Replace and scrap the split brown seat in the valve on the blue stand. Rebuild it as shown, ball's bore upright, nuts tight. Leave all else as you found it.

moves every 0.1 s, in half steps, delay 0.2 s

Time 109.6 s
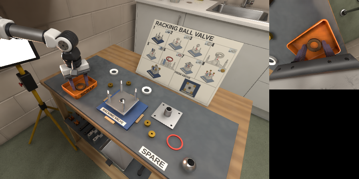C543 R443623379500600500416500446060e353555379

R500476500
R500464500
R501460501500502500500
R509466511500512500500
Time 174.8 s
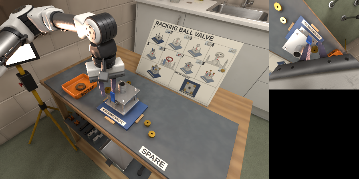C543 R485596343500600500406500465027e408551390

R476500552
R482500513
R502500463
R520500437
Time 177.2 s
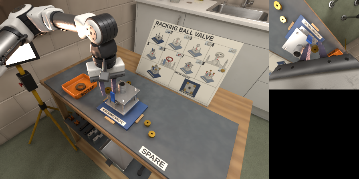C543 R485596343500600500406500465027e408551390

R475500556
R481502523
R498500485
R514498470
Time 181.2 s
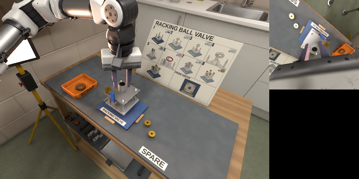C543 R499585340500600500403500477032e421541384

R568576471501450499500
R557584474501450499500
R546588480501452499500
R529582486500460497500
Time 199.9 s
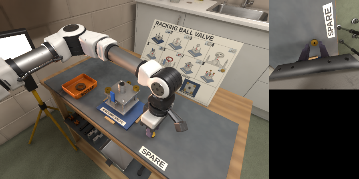C543 R526620317499600500434500425032e454560373

hold
hold
R500500500
hold
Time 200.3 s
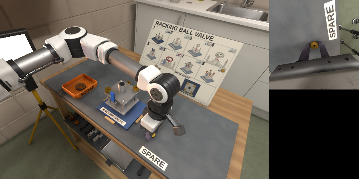C543 R526622317500600500434500425032e454562373

R500500500501500499487
hold
hold
hold
hold
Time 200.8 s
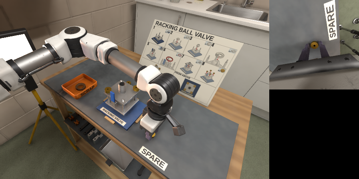C543 R526622317500600500434500425031e454562373

hold
R500498500500498500495
R499480501500488500500
R496458502500472500500e497486500
R488434508500450500500e487472505
R478420515500430500500e475454509
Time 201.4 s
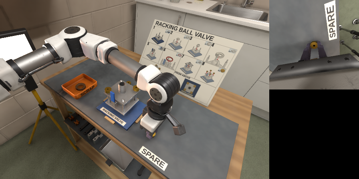C543 R526620318500600500439500421024e454560373

R463412525500418500500
R448416536499412501500
R435426543499410501500
R428438548500410500500
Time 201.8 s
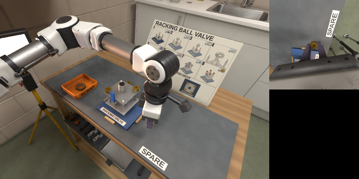C543 R520603321501600500486500401024e445549376

R427454547500418500500
R431472545499426501500
R448494536499442501500
R465508522500460503500
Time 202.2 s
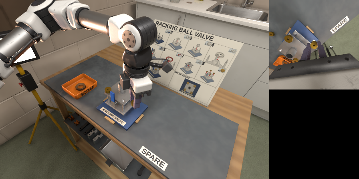C543 R506592330501600500541500409024e431541381

R485508510501480501500
hold
R500500500500500500500
hold
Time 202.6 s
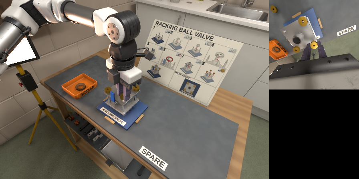C543 R498592335500600500567500426024e421538383

hold
R500504500
R501508501
R501510501
R500510500
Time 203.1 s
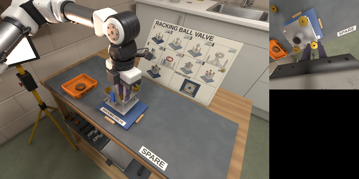C543 R498592335500600500567500426024e421538383

R499510499
R500510500
hold
R500502500
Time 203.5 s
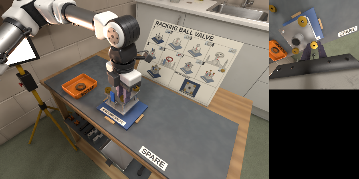C543 R498595335500600500567500426024e422539383

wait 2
R500502500500546500500
R500502500500590500500
R500502500499610499500
R501502499499606499500e512546511
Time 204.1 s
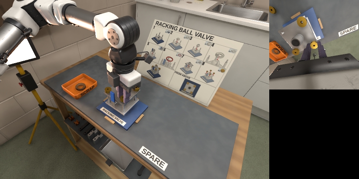C543 R498595336500600500550500413024e422542384

R501502499500570500500
hold
hold
hold
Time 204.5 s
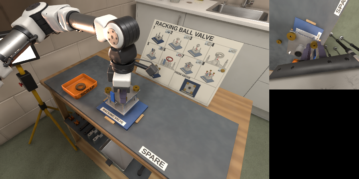C543 R498595336500600500492500400024e424548386

R500500500
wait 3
R500500500500500500515
R500500500500500500503
R508500497
R525502491
R532502492
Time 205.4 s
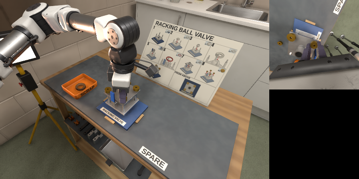C543 R499595335500600500492500400033e424548386

R520502505
R493502513
R454500514
R435500505
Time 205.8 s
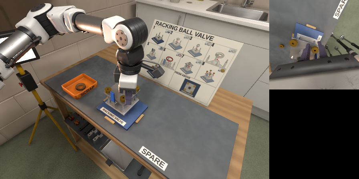C543 R502595336500600500492500400027e427548385

R455500496
R497500486
R546500486
R563500493
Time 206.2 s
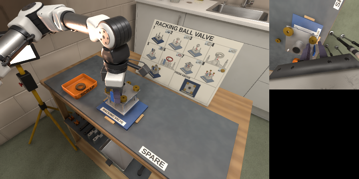C543 R494595336501600500492500400027e420548387

R545500501
R505500510
R455500516
R437500507
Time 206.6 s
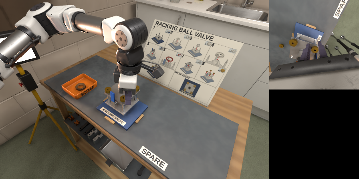C543 R502595336500600500492500400027e427548385

R455500496500500500500
R497500486
R545502484
R563502493
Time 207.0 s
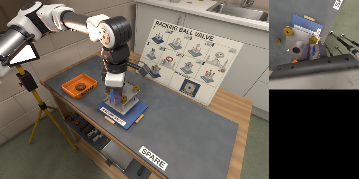C543 R494595335501600500492500400027e420548387

R545500501e536508490
R505500510
R457500514
R437500507
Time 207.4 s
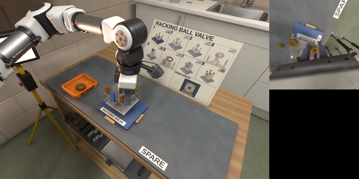C543 R502595336500600500492500400027e427548385

R455500496
R497500486
R546500486
R565500495
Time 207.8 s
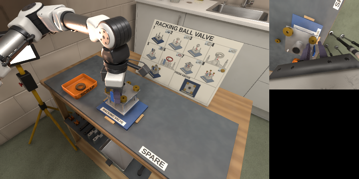C543 R494596336501600500492500400027e419548387

R545500501
R505500510
R455500516
R437500507
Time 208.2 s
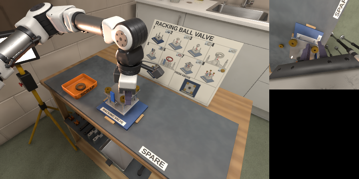C543 R503596335500600500492500400027e428548384

R455500496
R497500489
R546502486
R565502489
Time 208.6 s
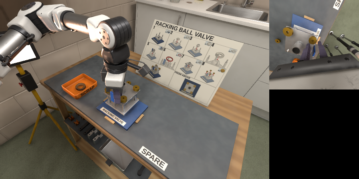C543 R494596336501600500492500400027e419548387

R543500489
R517500491
hold
hold
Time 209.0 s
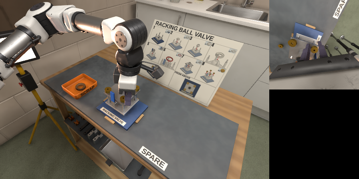C543 R503596334500600500492500400027e428547384

hold
R500500506
R493500516
R464500518e465510514
R437500509
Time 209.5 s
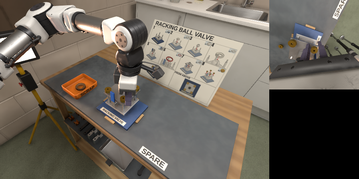C543 R503596335500600500492500400027e427547385

R446500499
R483500489
R533500485
R563500491
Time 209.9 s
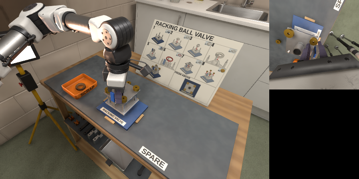C543 R494596336501600500492500400027e419549387

R554500498
R519500509
R469500515
R437500509
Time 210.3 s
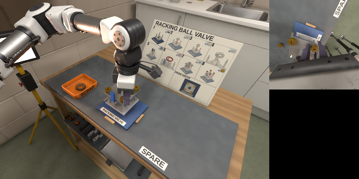C543 R503596335500600500492500400027e428548385

R446500499
R481500491
R533500485
R565502489
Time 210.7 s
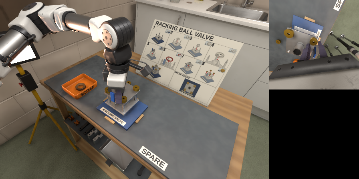C543 R494596336501600500492500400027e419548387

R554500498
R519500509
R468500517
R435500511
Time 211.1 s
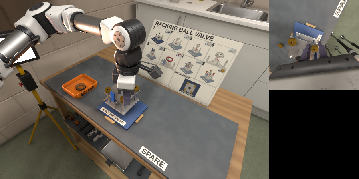C543 R503596335500600500492500400027e427547385

R446500499
R481500488
R532500483e539504490
R563502491
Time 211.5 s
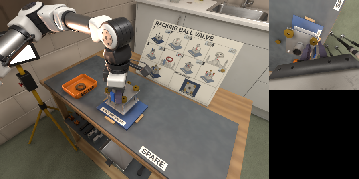C543 R494596336501600500492500400027e419548387

R555502499
R519502509
R469500515
R437498509
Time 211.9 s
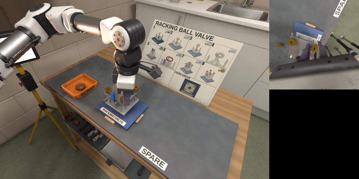C543 R503596335500600500492500400027e427548385

R446498499
R478500491
R515502490
R534502499
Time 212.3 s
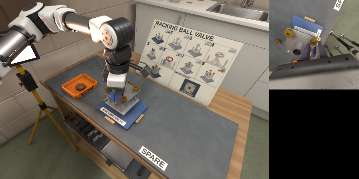C543 R494596336501600500492500400027e419548387

R528500502
hold
hold
hold
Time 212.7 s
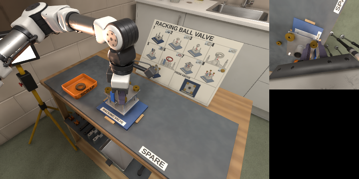C543 R498596336500600500492500400027e423548386

R501500499500500500473
hold
hold
hold
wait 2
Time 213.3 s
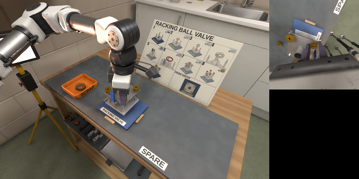C543 R498596335500600500492500400027e424548386

R499500499500516500500
R499500499500544500500
R501500499499564499500
R501500499499572499500
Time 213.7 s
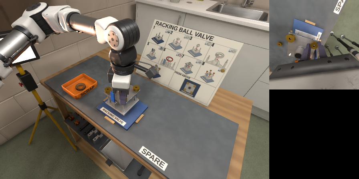C543 R498596336500600500488500401025e424548386

R501500499500574500500
R500500497500574500500
R499500499500564500500e500500500
R500500500500492500500e500500500
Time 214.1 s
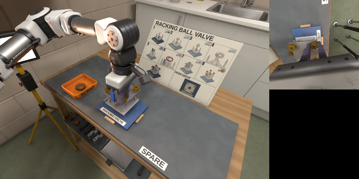C543 R498596336500600500438500421023e425553387

hold
hold
hold
hold
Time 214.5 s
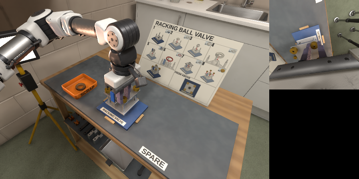C543 R499596336500600500435501424023e425553387

R500500500500496500515
R500500500500496500509
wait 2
R500498500
R499482501500498500500
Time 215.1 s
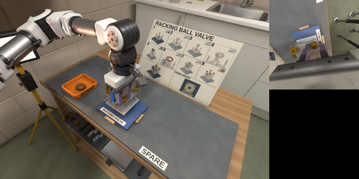C543 R499596336500600500436501423038e425553387

R499464504500494500500
R502450515500490500500
R502446530500486500500
R502454554500482500500
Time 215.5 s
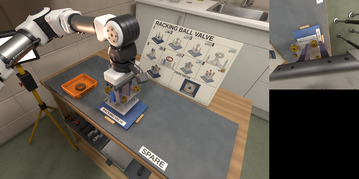C543 R498593336500600500438501422032e425551386

R501468572500480500500e466472501
R505490589500478500500e459468500
R504508599500476500500e461484504
R504524602500474500500
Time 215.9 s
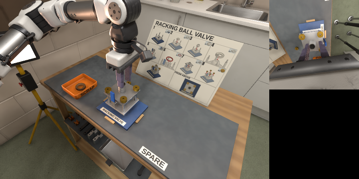C543 R499583348501600500449500414032e418544386

R504534599500476500500
R503546593500476500500
R503556588500476500500
R503568579501476501500
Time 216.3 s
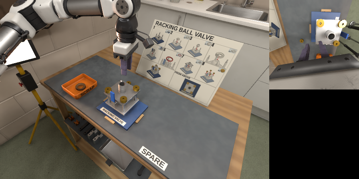C543 R500587367500600500463500407032e413546388

R503576571503476500500
R500580552501476499500
R501580534500478500500
R501570517500486500500
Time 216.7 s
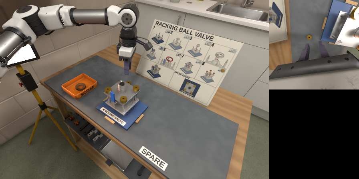C543 R501603385500600500483500401032e411554390

R500556506501494499500
R500532500
hold
R500500500500500500500
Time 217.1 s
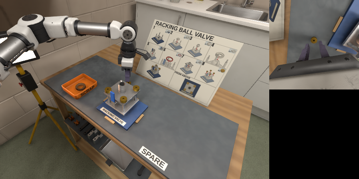C543 R501617389500600500492500400032e410560391

hold
R500500500
R503512500
R504524498
R504528498
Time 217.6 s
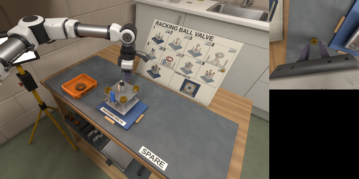C543 R501617389500600500492500400032e410560391

R501522499
R500512500
hold
hold
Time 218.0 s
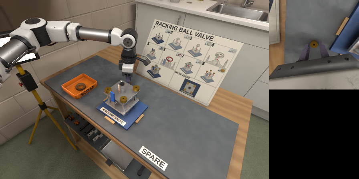C543 R502622389500600500492500400032e411562391

R500500500500500500487
hold
hold
hold
R500498500
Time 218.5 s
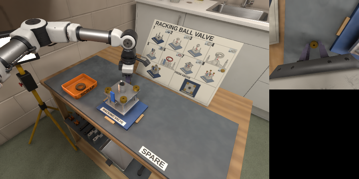C543 R501622389500600500492500400026e411563392

R500484500500494500493
R499464499500484500504
R497438494500472500500
R497420489500460500500
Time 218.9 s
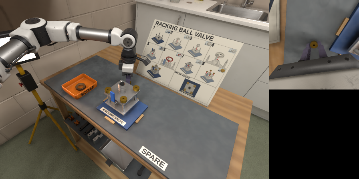C543 R501619388500600500497500400025e411561391

R495410476501452501500
R492410462500450503500
R487420444499448501500
R482434431500448500500
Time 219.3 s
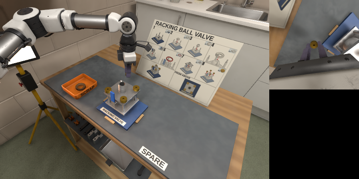C543 R500604385500600501525501403025e410553390

R482454423500450500500
R480474421499454501500
R484494435499464501500e494486495
R488508454500474500500
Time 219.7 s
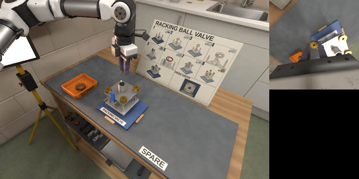C543 R496591368500600500561501421025e408541387

R493510475499484499500
hold
hold
hold
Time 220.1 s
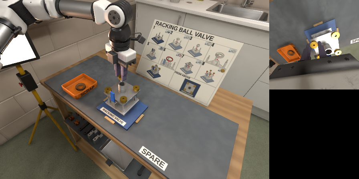C543 R494592362500600500571500430025e407540387

R501502501
R503506500
R501508499
R500510500
R499510501
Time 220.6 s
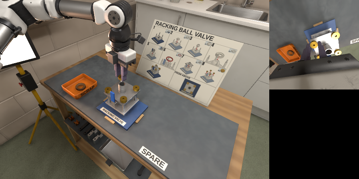C543 R495593362500600500571500430025e408540387

R500510500
R500508500
hold
hold
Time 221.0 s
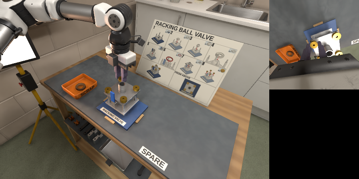C543 R494595362500600500571500430025e408541387

R500502500500546500500
R500502500500592500500
R501502501500612500500
R501502501500606500500
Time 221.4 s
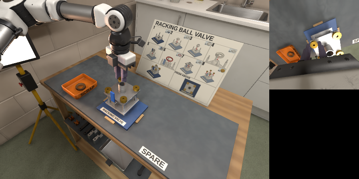C543 R494595362500600500554500416025e408544388

R501502501499568499500
R501502499499528499500
R501502499500506500500
hold
